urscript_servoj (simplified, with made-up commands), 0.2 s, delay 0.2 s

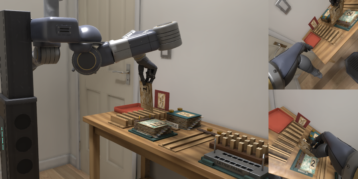R joints 28 107 -87 105 73 -78 80, 479 -41 221, -3 3 -100, 100 4 -3, 0, tips 15 41 123, 22 55 125, 1 52 124, -9 35 65, -21 40 52. L joints 88 79 -45 131 98 -103 27, 307 276 259, -12 0 -99, -96 24 12, 96, tips 15 12 123, 21 -106 124, 4 -106 125, -13 -107 122, -28 -104 102. Torso joints 568. Base. Camera -396 -1170 443, 57 80 -18, 81 -58 2
right: servoj([0.4917, 1.8731, -1.5249, 1.8403, 1.2728, -1.3670, 1.3948])
right: rq_move(255)
right: set_thumb([0.015, 0.041, 0.123])
right: set_index([0.022, 0.055, 0.125])
right: set_middle([0.001, 0.052, 0.124])
right: set_ring([-0.009, 0.035, 0.065])
right: set_little([-0.021, 0.040, 0.052])
left: servoj([1.5301, 1.3851, -0.7920, 2.2798, 1.7178, -1.7945, 0.4756])
left: rq_move(0)
left: set_thumb([0.015, 0.012, 0.123])
left: set_index([0.021, -0.106, 0.124])
left: set_middle([0.004, -0.106, 0.125])
left: set_ring([-0.013, -0.107, 0.122])
left: set_little([-0.028, -0.104, 0.102])
set_torso([0.568])
set_base([0.000, 0.000, 0.0000])

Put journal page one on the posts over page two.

right: servoj([0.8601, 1.6989, -1.3630, 1.7728, 1.4843, -1.4225, 1.2228])
right: set_thumb([0.019, 0.069, 0.110])
right: set_index([0.020, 0.041, 0.119])
right: set_middle([0.005, 0.040, 0.117])
right: set_ring([-0.010, 0.035, 0.065])
right: set_little([-0.021, 0.040, 0.053])
left: servoj([1.5319, 1.3820, -0.7948, 2.2813, 1.7146, -1.7942, 0.4735])
set_base([0.000, 0.000, -0.0001])
